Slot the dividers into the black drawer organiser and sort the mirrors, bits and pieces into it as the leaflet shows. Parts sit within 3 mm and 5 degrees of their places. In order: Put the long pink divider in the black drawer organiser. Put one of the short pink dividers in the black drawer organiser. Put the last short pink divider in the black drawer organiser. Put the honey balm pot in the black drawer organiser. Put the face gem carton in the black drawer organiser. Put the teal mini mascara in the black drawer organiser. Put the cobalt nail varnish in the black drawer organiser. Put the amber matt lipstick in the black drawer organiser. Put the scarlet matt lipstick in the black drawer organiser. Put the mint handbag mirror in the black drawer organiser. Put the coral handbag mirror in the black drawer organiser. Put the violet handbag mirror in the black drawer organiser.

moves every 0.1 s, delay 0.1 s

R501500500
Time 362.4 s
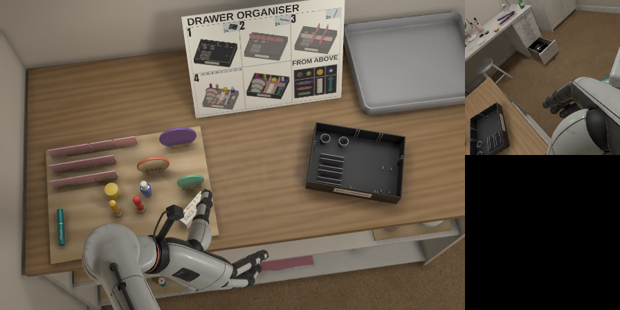C566 R498767328536560571565539434136t521485675i530648677m506649678r482650673l460647646e501690219

B502497500
B506490500
R501499500 B511480500
B516471500
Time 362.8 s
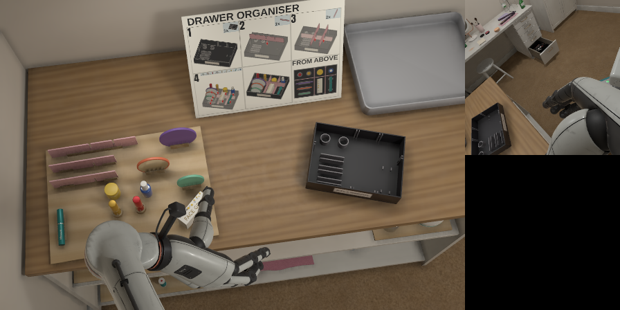C566 R499767330536560571565539434136t521485675i530648677m506649678r482650673l460647646e502690220

B521462500
B525455500
B528450500
B531445500
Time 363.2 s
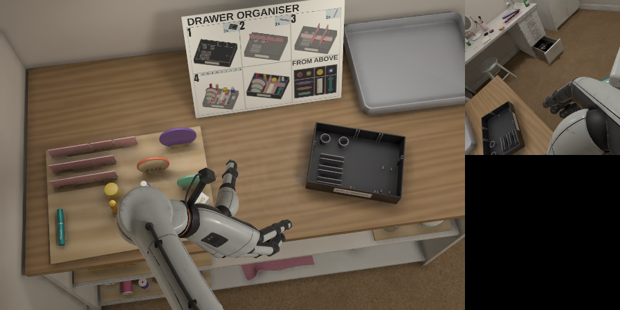C566 R512767346536560571565539434136t521485675i530648677m506649678r482650673l460647646e514690234

B532444500
R501500500 B532443500
B531445500
B529448500
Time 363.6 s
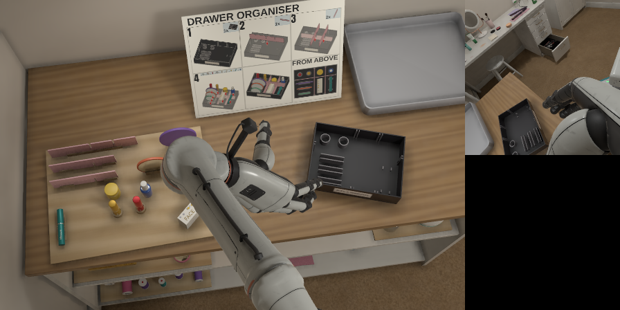C566 R529767369536560571565539434136t521485675i530648677m506649678r482650673l460647646e531690257

B526453500
B523458500
B519466500
B514475500
